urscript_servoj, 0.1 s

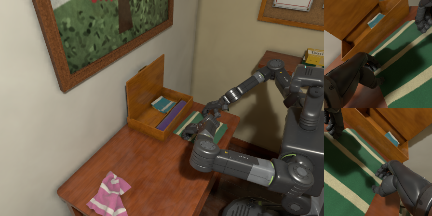R joints 118 60 -122 121 54 -54 74, 501 -234 15, 0 3 -100, 100 5 0, 31, tips 15 23 124, 21 69 125, 4 70 125, -13 69 122, -27 71 109. L joints 109 19 -110 102 57 -59 84, 528 -26 15, -1 -6 -100, -97 26 0, 30, tips 15 -24 124, 21 -69 125, 4 -69 125, -13 -70 122, -27 -73 110. Torso joints 183. Camera 237 894 982, 37 -69 -62, -88 -47 0
servoj([2.0647, 1.0388, -2.1259, 2.1137, 0.9349, -0.9405, 1.2884]) # right
rq_move(173) # right
set_thumb([0.015, 0.023, 0.124]) # right
set_index([0.021, 0.069, 0.125]) # right
set_middle([0.004, 0.070, 0.125]) # right
set_ring([-0.013, 0.069, 0.122]) # right
set_little([-0.027, 0.071, 0.109]) # right
servoj([1.9003, 0.3230, -1.9112, 1.7877, 0.9931, -1.0310, 1.4710]) # left
rq_move(174) # left
set_thumb([0.015, -0.024, 0.124]) # left
set_index([0.021, -0.069, 0.125]) # left
set_middle([0.004, -0.069, 0.125]) # left
set_ring([-0.013, -0.070, 0.122]) # left
set_little([-0.027, -0.073, 0.110]) # left
set_torso([0.183])

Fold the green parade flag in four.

servoj([2.0602, 1.0387, -2.1284, 2.1122, 0.9311, -0.9375, 1.2900]) # right
rq_move(196) # right
set_thumb([0.015, 0.028, 0.124]) # right
set_index([0.021, 0.064, 0.126]) # right
set_middle([0.004, 0.067, 0.125]) # right
set_ring([-0.013, 0.064, 0.122]) # right
set_little([-0.027, 0.067, 0.109]) # right
servoj([1.8990, 0.3224, -1.9122, 1.7856, 0.9959, -1.0305, 1.4692]) # left
rq_move(196) # left
set_thumb([0.015, -0.028, 0.124]) # left
set_index([0.021, -0.066, 0.125]) # left
set_middle([0.004, -0.065, 0.125]) # left
set_ring([-0.013, -0.064, 0.122]) # left
set_little([-0.027, -0.068, 0.110]) # left
